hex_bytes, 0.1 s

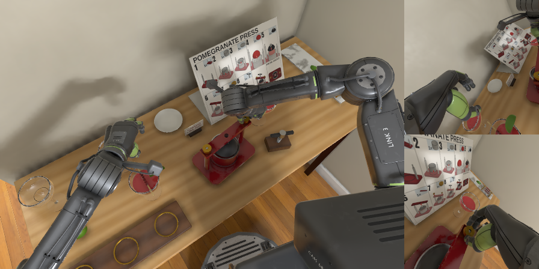R 134 721 481, -2 100 -1, 71 2 71, 21, tips 14 29 124, 24 64 125, 5 65 124, -10 43 56, -22 42 51. L -191 608 330, 0 95 31, -1 31 -95, 44, tips 15 -18 124, 24 -77 125, 7 -76 125, -10 -41 66, -21 -40 59. Base. Camera 915, -2 87 50, 100 2 0

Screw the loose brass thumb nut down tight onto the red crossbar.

7FD7FB8028078019D5F088008008008008008008008008008008008008008008008008008008008008008B3800800800800800800800800800800800800800800800800800800
